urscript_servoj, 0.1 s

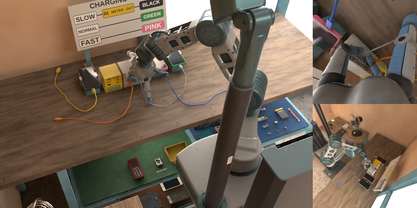R joints 35 -82 27 108 20 26 -56, 580 165 54, 42 1 -91, -2 100 0, 16, tips 0 -17 157, 118 0 143, 0 18 157, -117 0 144. Torso joints 583. Base. Camera -489 533 1123, 62 -26 -74, -38 -92 0
servoj([0.6053, -1.4277, 0.4633, 1.8868, 0.3454, 0.4562, -0.9768])
rq_move(230)
set_thumb([0.000, -0.017, 0.157])
set_index([0.118, 0.000, 0.143])
set_middle([0.000, 0.018, 0.157])
set_ring([-0.117, 0.000, 0.144])
set_torso([0.583])
set_base([0.000, 0.000, 0.0000])

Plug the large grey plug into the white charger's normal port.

servoj([0.6050, -1.4296, 0.4625, 1.8886, 0.3463, 0.4563, -0.9754])
rq_move(223)
set_thumb([0.000, -0.021, 0.157])
set_index([0.126, 0.000, 0.135])
set_middle([0.000, 0.019, 0.157])
set_ring([-0.124, 0.000, 0.139])
set_base([0.000, 0.000, -0.0001])
